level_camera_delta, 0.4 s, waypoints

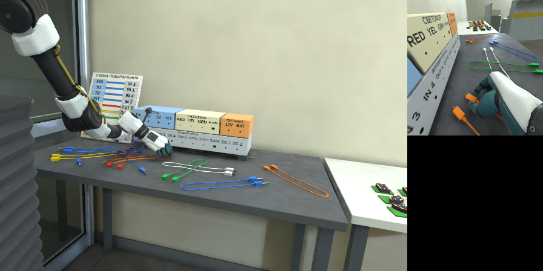R -139 376 1232, 35 79 51, 83 0 -56, 5, tips 15 31 124, 16 59 125, 7 44 67, -9 40 58, -21 40 53. Base. Camera 395, 1 23 97, 100 -6 0

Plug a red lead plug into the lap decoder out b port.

R499421461504493498495t502513496i502488496m500501496r499502498l500502498
